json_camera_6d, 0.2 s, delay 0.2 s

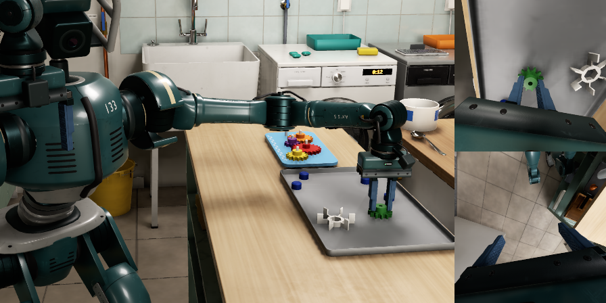R -298 -2 964, 0 95 32, 74 -21 64, 110. L 348 120 1440, -1 95 32, -100 2 -7, 26. Base. Camera 603, 0 -95 -32
{"right": {"position": [-0.298, -0.002, 0.964], "rotation": [-0.677, -0.239, 0.696, 0.736, -0.215, 0.643], "gripper": 0.110}, "left": {"position": [0.348, 0.120, 1.440], "rotation": [0.075, 0.324, -0.943, -0.997, 0.018, -0.073], "gripper": 0.026}, "base": [0.000, 0.000, 0.000]}

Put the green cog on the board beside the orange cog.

{"right": {"position": [-0.298, -0.002, 0.964], "rotation": [-0.677, -0.239, 0.696, 0.736, -0.215, 0.643], "gripper": 0.110}, "left": {"position": [0.342, 0.060, 1.442], "rotation": [0.084, 0.324, -0.942, -0.996, 0.020, -0.081], "gripper": 0.000}, "base": [0.000, 0.000, 0.000]}
